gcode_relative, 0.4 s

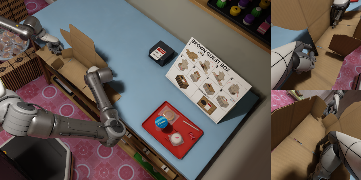R 573 -81 813, 17 0 -98, 4 100 1, 74, tips 9 -10 133, 17 114 134, 6 47 80, -11 43 71. L 517 225 824, -27 -18 -94, -82 55 13, 0, tips 27 -85 102, 30 -119 131, 5 -44 70, -10 -41 64. Base. Camera 14 -765 2213, 42 29 -86, 67 -73 8

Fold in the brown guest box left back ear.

T1 G91 G1 X0.0 Y0.0 Z0.0 A0.0 B0.0 C0.0 S59.1
T1 M100 (index) 0.0 -1.3 0.1
T2 G91 G1 X-7.1 Y-28.4 Z-5.4 A-0.3 B-10.8 C-1.2 S0.0
